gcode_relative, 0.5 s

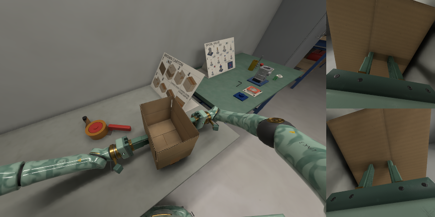R 477 -127 102, -35 94 1, 0 -1 100, 36. L 409 63 102, 36 -93 0, 0 0 -100, 37. Base. Head -3 46. Camera 156 -4 571, 69 -4 -72, -5 -100 0

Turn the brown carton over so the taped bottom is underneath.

T1 G91 G1 X1.6 Y-2.5 Z-15.9 A0.0 B0.0 C0.0 S36.3
T2 G91 G1 X-1.3 Y3.5 Z-16.6 A0.0 B0.0 C0.0 S36.7
